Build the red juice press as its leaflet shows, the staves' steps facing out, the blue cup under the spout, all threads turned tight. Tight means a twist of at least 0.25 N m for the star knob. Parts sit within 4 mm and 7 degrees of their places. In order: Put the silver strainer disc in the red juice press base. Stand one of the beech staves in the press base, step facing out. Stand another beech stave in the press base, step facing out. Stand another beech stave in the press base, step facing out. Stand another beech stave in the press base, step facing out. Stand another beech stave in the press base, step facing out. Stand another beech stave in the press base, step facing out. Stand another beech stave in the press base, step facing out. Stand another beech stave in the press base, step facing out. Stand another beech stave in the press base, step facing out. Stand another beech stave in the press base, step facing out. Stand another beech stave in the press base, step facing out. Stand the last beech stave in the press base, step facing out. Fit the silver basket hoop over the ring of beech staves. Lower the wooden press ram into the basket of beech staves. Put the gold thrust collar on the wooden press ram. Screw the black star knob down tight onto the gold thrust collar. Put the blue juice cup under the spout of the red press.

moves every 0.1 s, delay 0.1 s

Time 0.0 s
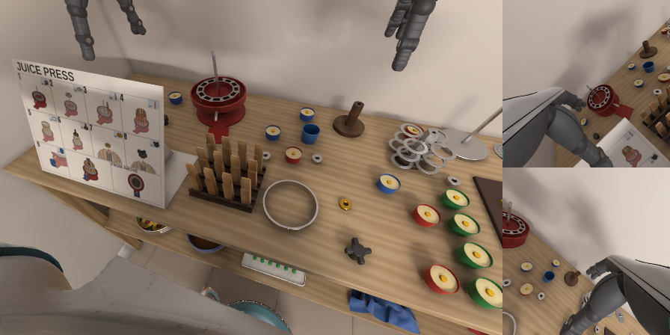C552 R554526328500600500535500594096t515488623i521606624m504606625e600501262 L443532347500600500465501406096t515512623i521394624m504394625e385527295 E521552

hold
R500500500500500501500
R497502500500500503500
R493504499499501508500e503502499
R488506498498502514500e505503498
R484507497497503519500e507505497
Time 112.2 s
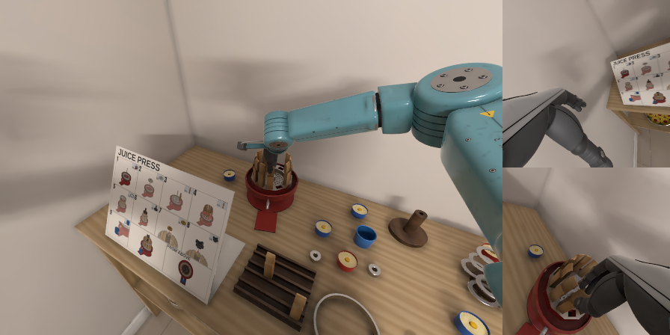C538 R517595379500600506516494599017t515531624i521563625m504563625e575523319 L379538282500600501534501406096t515512623i521394624m504394625e370541211 E480537

R498470464499507500500e504477492
R496487445498508500500e505483493
R495498435498508500500e502487495
R495501433498508500500e496489497
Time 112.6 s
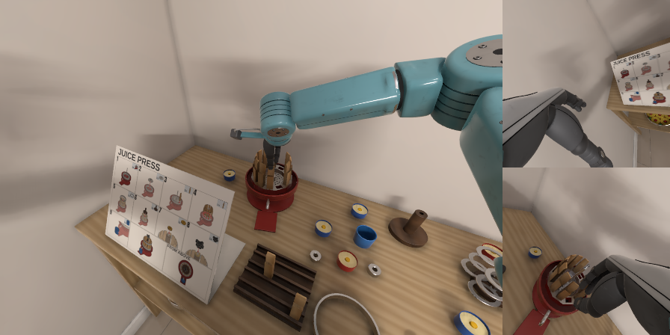C538 R517583365500600504524496597017t515531624i521563625m504563625e578515316 L379537282500600501534501406096t515512623i521394624m504394625e370541211 E480537

R495507433498508500500e489493500
R495514435498508500500e482496503
R496526440498508500500
R496536445498509500500
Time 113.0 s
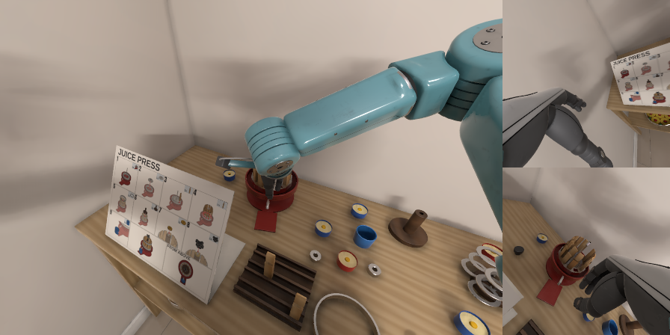C538 R515586337500600503535497594017t515531624i521563625m504563625e574512316 L379537282500600501534501406096t515512623i521394624m504394625e370541211 E480537

R497539454498508500500
R497536463498506500500
R499528476e476518505
R499520488499502500500e487512504
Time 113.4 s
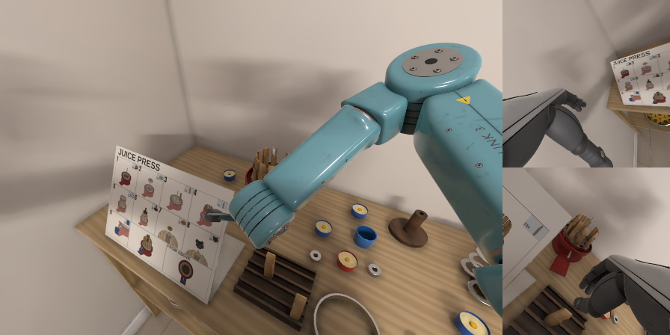C538 R514599319500600501545499589017t515531624i521563625m504563625e560520320 L379538282500600501534501406096t515512623i521394624m504394625e370541211 E480537

R500511497e494506501
hold
hold
hold
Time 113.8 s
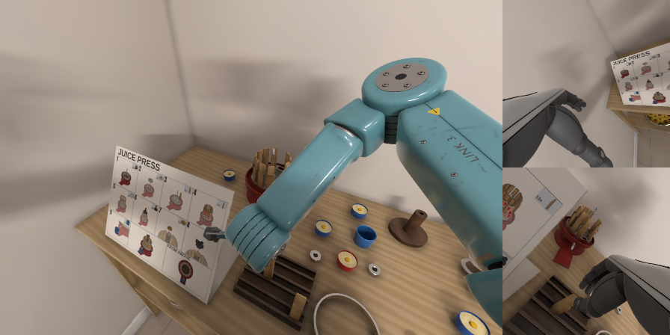C538 R513606314500600500547500588017t515531624i521563625m504563625e556523321 L379537282500600501534501406096t515512623i521394624m504394625e370541211 E480537

hold
R500511500
R500521500t500502500i500498500m500498500
R500522500t500504500i500496500m500496500
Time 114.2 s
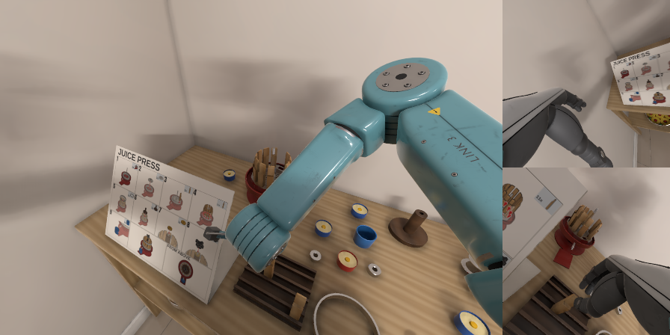C538 R513607314500600500547500588017t515531624i521563625m504563625e556524321 L379537282500600501534501406096t515512623i521394624m504394625e370541211 E480537

R500517500t500504500i500496500m500496500
R500510500t500504500i500495500m500495500
R500504500t500504500i500495500m500495500
Ri500495500m500495500
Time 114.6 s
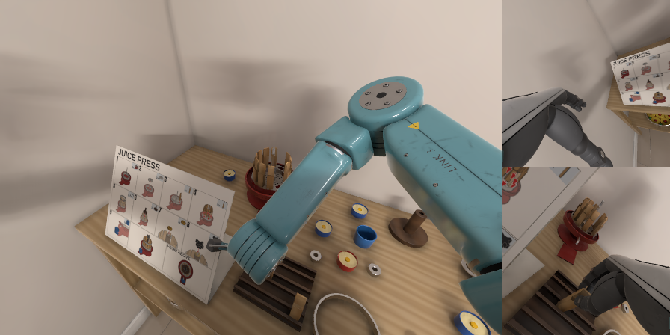C538 R513615314500600500547500588009t515534624i521559625m504559625e554529322 L379537282500600501534501406096t515512623i521394624m504394625e370541211 E480537

Ri500495500m500495500
Rt500502499i500499499m500500499
Rt501507498i500497498m500500499
Rt501511496i499495497m500499498
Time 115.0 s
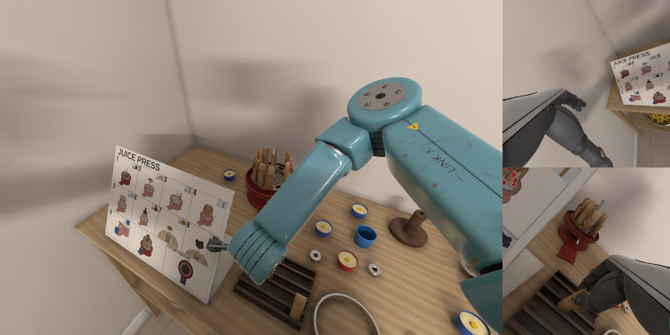C538 R513615314500600500547500588005t515535625i521555626m504555626e554530322 L379537282500600501534501406096t515512623i521394624m504394625e370541211 E480537

R500495500m500497499
R500487500
R503475506500498501500i500494498
R508462515500494500500e531469494
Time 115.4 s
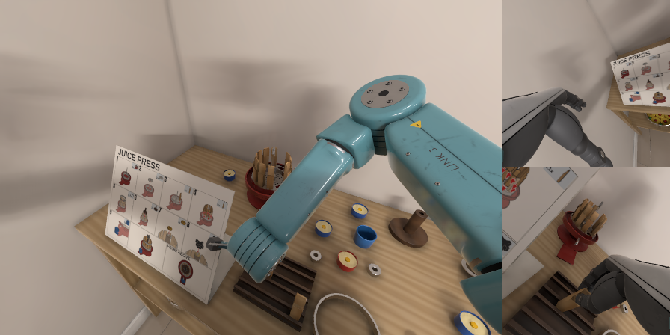C538 R513613314500600500547500588004t515537624i521556625m504556625e554528322 L379537282500600501534501406096t515512623i521394624m504394625e370541211 E480537

R516462529500488500500e548467489
R524473543500483500500e564479485
R528482554500479500500e576502482
R526485559500478500500e570517480
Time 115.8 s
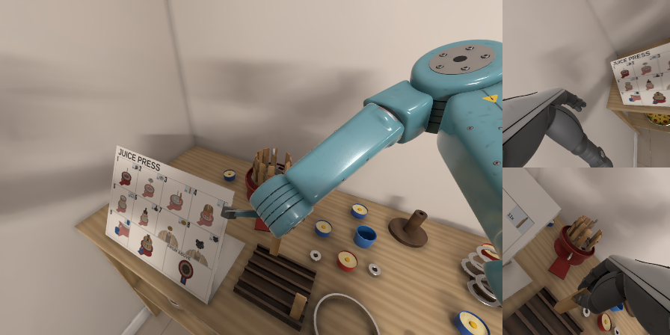C538 R520599326500600500532500595004t515537624i521556625m504556625e574517318 L379538282500600501534501406096t515512623i521394624m504394625e370541211 E480537

R520486561500477500500e554517480
R512486562500477499500
R503486564501477499500
R496486564501478500500
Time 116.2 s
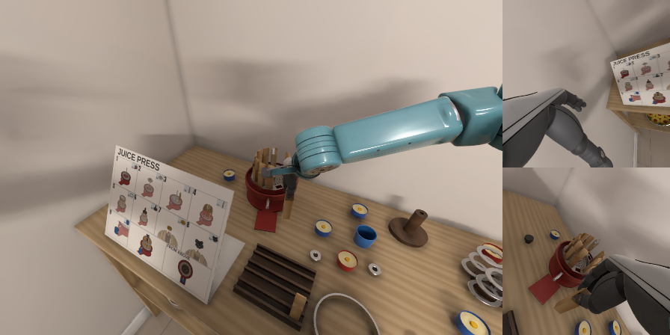C538 R528592351500600499500501600004t515537624i521556625m504556625e596522310 L379537282500600501534501406096t515512623i521394624m504394625e370541211 E480537

R493490558501480501500e488499507
R493497549501482501500
R494504534501487500500
R496510517
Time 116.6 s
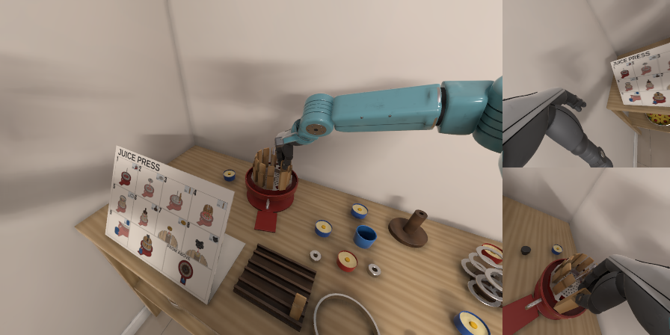C538 R526589375500600500471500596004t515537624i521556625m504556625e593523313 L379538282500600501534501406096t515512623i521394624m504394625e370541211 E480537

R497510505m501496498
R498506501
hold
R499501500
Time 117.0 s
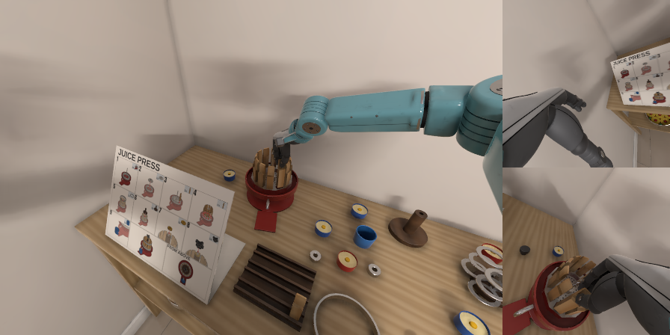C538 R525592380500600500466500594004t515537624i521556625m504556625e591525314 L379538282500600501534501406096t515512623i521394624m504394625e370541211 E480537

hold
hold
hold
R500500499501498500500
R499500499504497500500
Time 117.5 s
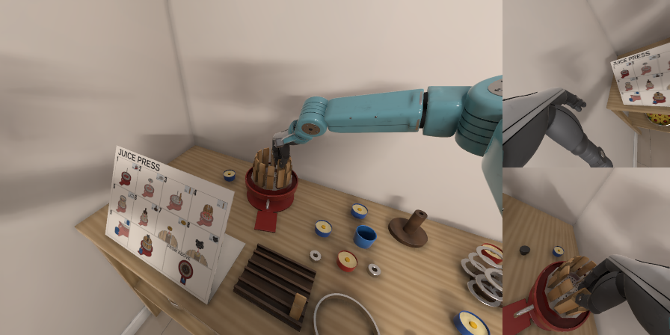C538 R525592380500600500466500594004t515537624i521556625m505556625e591525314 L379538282500600501534501406096t515512623i521394624m504394625e370541211 E480537

R499501500504497499500
R500504500
R500505500
R500506500
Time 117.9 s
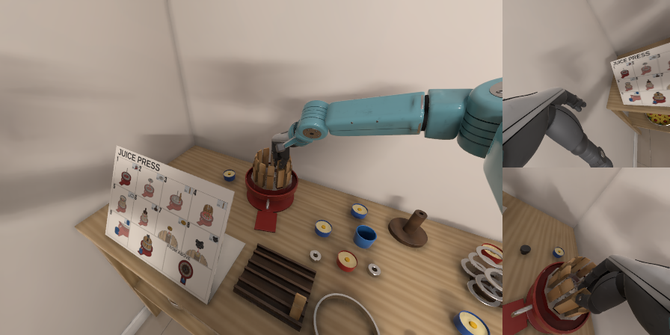C538 R525593380501600504463496593004t515537624i521556625m505556625e591526314 L379538282500600501534501406096t515512623i521394624m504394625e370541211 E480537

R500506500
R500506500
R500506500
R500506500
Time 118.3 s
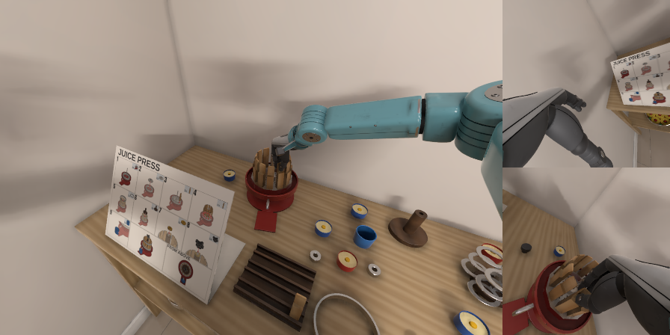C538 R525596380501600504463496593004t515537624i521556625m505556625e591527315 L379538282500600501534501406096t515512623i521394624m504394625e370541211 E480537

R500505500t500505499i500496499m500498499
R500505500t500501500i500499500m500499500
R500505500t500499500i500501500m500501500
R500504500t500499500i500502500m500502500
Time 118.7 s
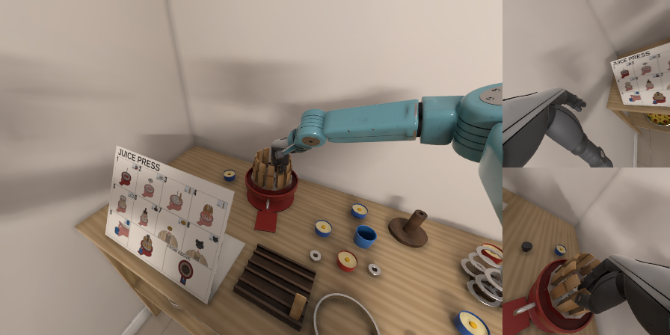C538 R525598380501600504463496593005t515536624i521556625m505556625e591528315 L379538282500600501534501406096t515512623i521394624m504394625e370541211 E480537

Rt500498500i500503500m500503500
Rt500498500i500503500m500503500
Rt500496500i500504500m500504500
Rt500497500i500504500m500504500
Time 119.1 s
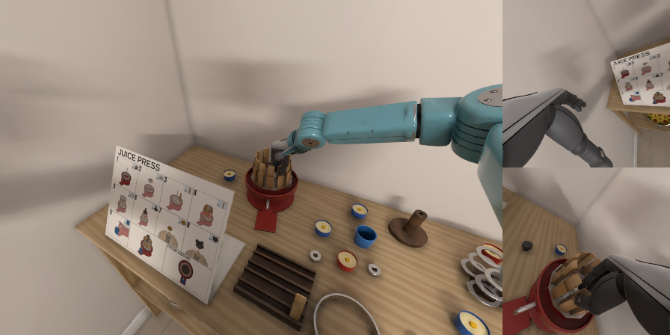C538 R525599380501600504463496593010t515534624i521559625m505559625e591529315 L379538282500600501534501406096t515512623i521394624m504394625e370541211 E480537

hold
Rt500499500
R500499500t500499500
R500497500
R500492500
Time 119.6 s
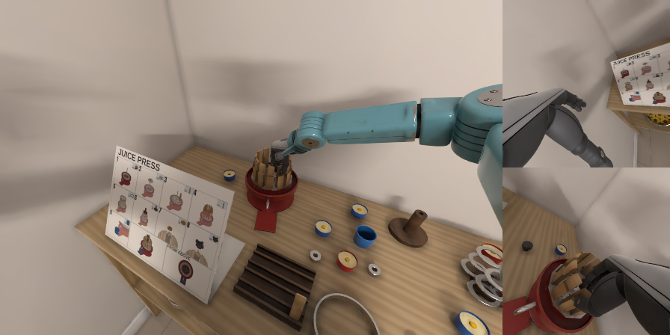C538 R525599380501600504463496593016t515531624i521563625m505563625e591529315 L379538282500600501534501406096t515512623i521394624m504394625e370541211 E480537

R500485500e502492497
R500474497500492501500e509489493
R500462491499480502500e515486489
R502466475498470502500e524494485
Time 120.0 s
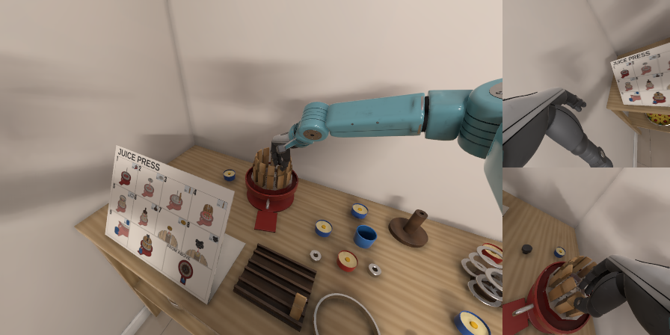C538 R525592379500600504459496591017t515531624i521563625m505563625e593526313 L379537282500600501534501406096t515512623i521394624m504394625e370541211 E480537

R503483454497463503500e533506480
R503497440496459502500
R502501436496458502500
R502501435495458501500
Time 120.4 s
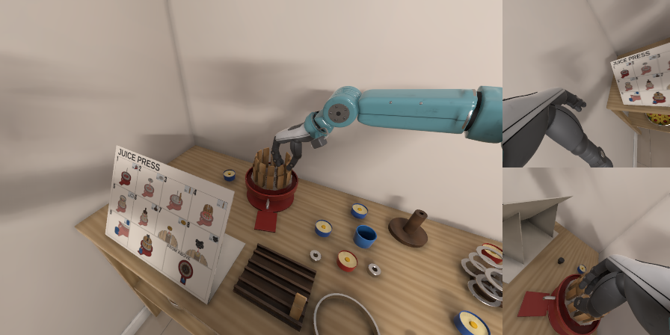C538 R526583362496600500420497560017t515531624i521563625m505563625e605526306 L379537282500600501534501406096t515512623i521394624m504394625e370541211 E480537

R502501435494458501500
R501502435494458500500e505505495
R501505436494458499500
R501511437495457498500
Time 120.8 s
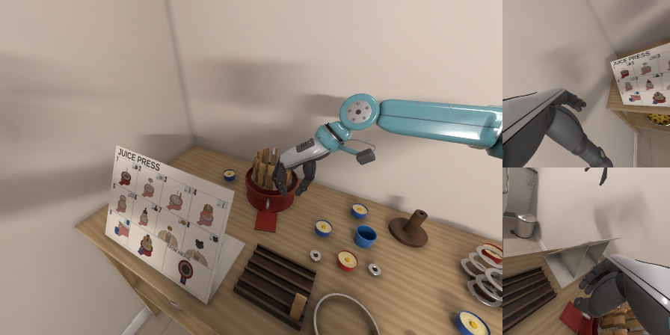C538 R526583335497600491400498504017t515531624i521563625m505563625e611531301 L379537282500600501534501406096t515512623i521394624m504394625e370541211 E480537

R501519438495456497500
R501527440495457497500e481503517
R500534444496458496500
R500534451497462496500
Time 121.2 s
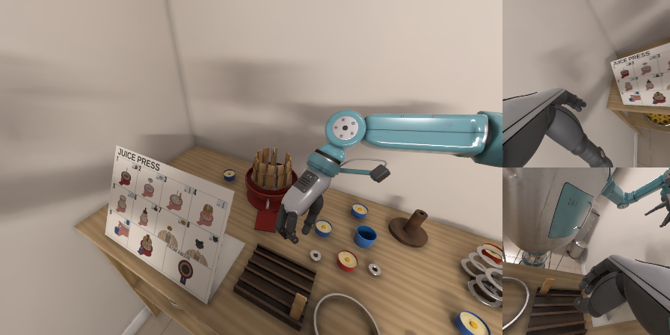C538 R527590309508599487417499445017t515531624i521563625m505563625e607533305 L379537282500600501534501406096t515512623i521394624m504394625e370541211 E480537

R500530459497468497500
R501524472498478498500
R501518486499489499500
R501511495
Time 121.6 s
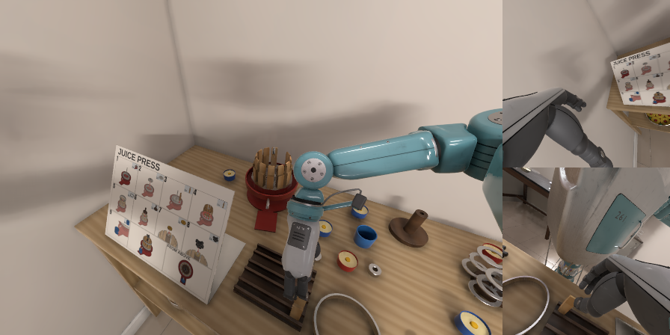C538 R528603291518598490450500413017t515531624i521563625m505563625e596536313 L379537282500600501534501406096t515512623i521394624m504394625e370541211 E480537

R500504499500499500500
R500501500
hold
hold
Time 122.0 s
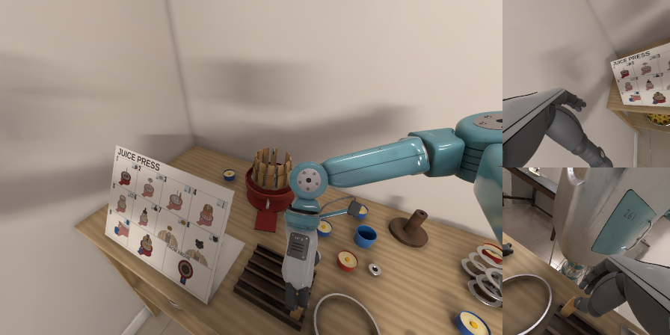C538 R528606290518598490454500411017t515531624i521563625m505563625e594538314 L379537282500600501534501406096t515512623i521394624m504394625e370541211 E480537

R500502500
R500510500
R499519500t500502500i500497500m499497500
R499521500t500504500i500495500m499495500e494506503
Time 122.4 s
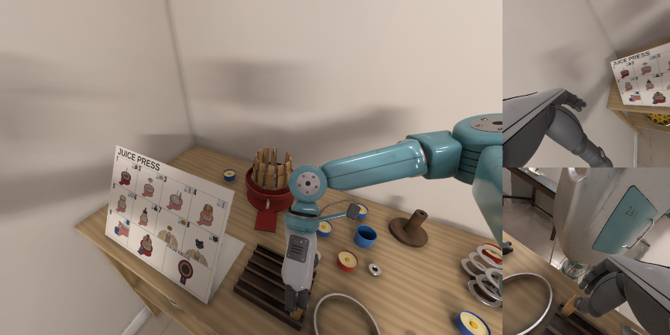C538 R528609290518598490454500411017t515531624i521563625m505563625e594539314 L379537282500600501534501406096t515512623i521394624m504394625e370541211 E480537

R500518500m500495500
R500510500t500504500i500495500m500495500
R500504500500501500500t500504500i500495500m500495500
Ri500495500m500495500
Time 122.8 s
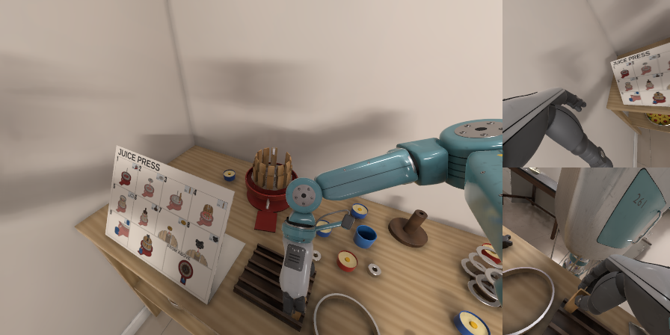C538 R528615290518598490454500411007t515535624i521557626m504557626e592542315 L379537282500600501534501406096t515512623i521394624m504394625e370541211 E480537

Rt500499500i500498500m500499500
Rt500504499i499497499m500499499
Rt501509497i499496498m500498498
Rt501512496i499495497
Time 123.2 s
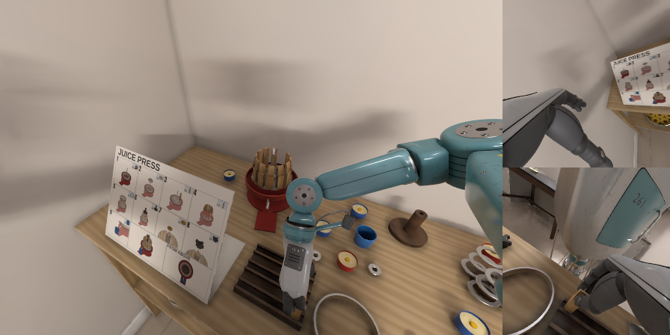C538 R528615290518598490453500412005t515535624i521555626m504555626e592542315 L379537282500600501534501406096t515512623i521394624m504394625e370541211 E480537

R500495500
R500486500i500493498m501496499
R500471504500503500500
R501455511500509500500
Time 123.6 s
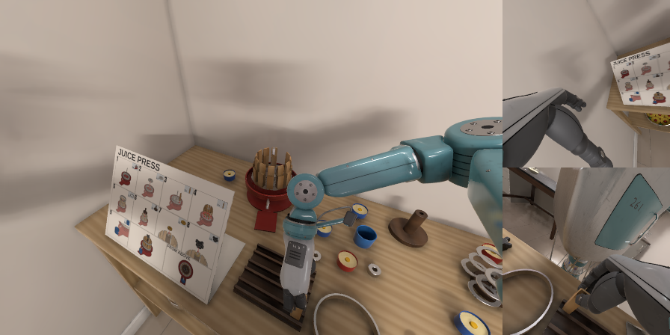C538 R528611290518598490453500412004t515537624i521555625m504555626e593541315 L379537282500600501534501406096t515512623i521394624m504394625e370541211 E480537

R502448524500519500500m500495498e523478485
R502449537500530500500e526480481
R504454548500538500500e527487479
R506460555500541500500e523492480
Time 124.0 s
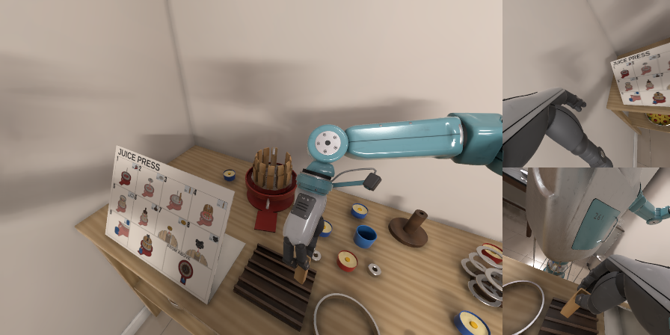C538 R528590302514598485426500432003t515537624i522555626m504555626e602533309 L379537282500600501534501406096t515512623i521394624m504394625e370541211 E480537

R509467558500541500500e518493483
R510472561500541500500
R511475562500541500500
R511476562500541499500
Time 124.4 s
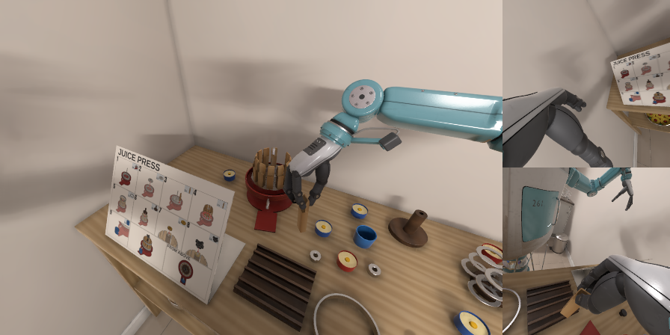C538 R532576327503598479401500487003t515536624i522555626m504555626e610530302 L379538282500600501534501406096t515512623i521394624m504394625e370541211 E480537

R511477563500541499500
R511480564501541500500e496491502
R512485564501541500500e492488505
R512490565501541499500e488488508
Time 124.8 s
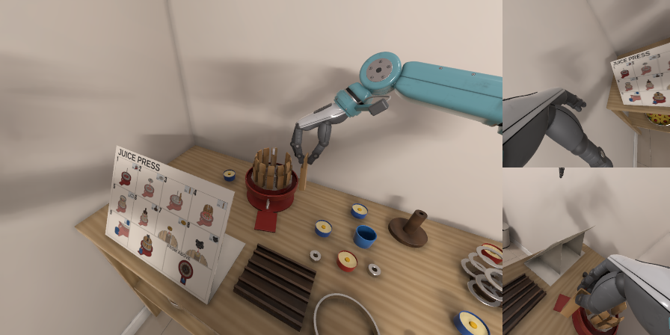C538 R536567354490598480411500545003t515536624i522555626m504555626e610527301 L379538282500600501534501406096t515512623i521394624m504394625e370541211 E480537

R511496566501541499500e483487511
R510501566501542499500
R511505566501542499500
R511508566501541499500
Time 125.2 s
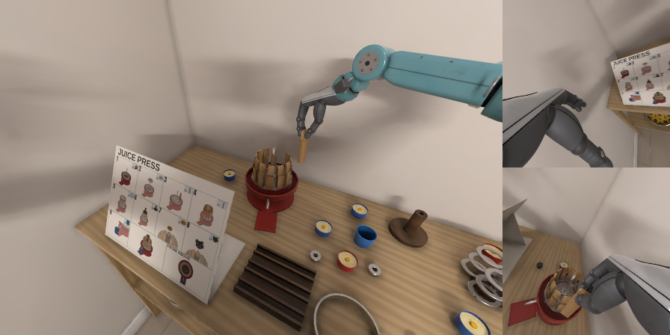C538 R541565382481597489453501588003t515536624i522555626m504555626e604522306 L379537282500600501534501406096t515512623i521394624m504394625e370541211 E480537

R508512563502541499500
R502516557502543498500
R491523539501543498500e449506522
R478532514501541499500e458511518
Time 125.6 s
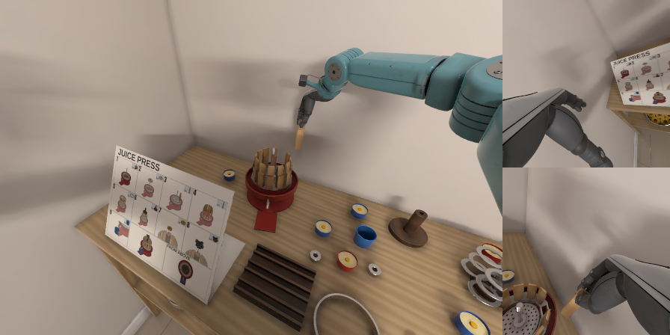C538 R543570407478598502513501599003t515536624i522555626m504555626e586520315 L379537282500600501534501406096t515512623i521394624m504394625e370541211 E480537

R470539497501537499500e464513512
R470540490501530499500
R476537489501523499500
R486527493501513499500
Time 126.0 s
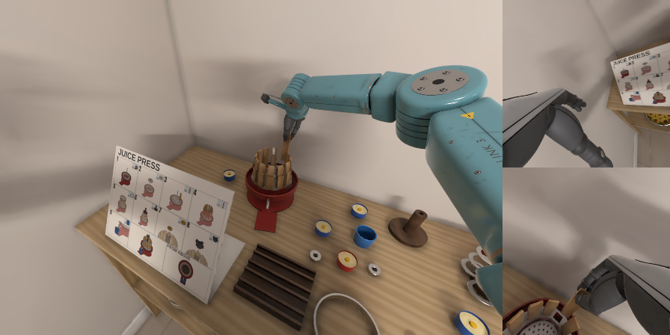C538 R533585407482598512558501581003t515536624i522555626m504555626e570525321 L379538282500600501534501406096t515512623i521394624m504394625e370541211 E480537

R495517497
R499508499
hold
R499501500
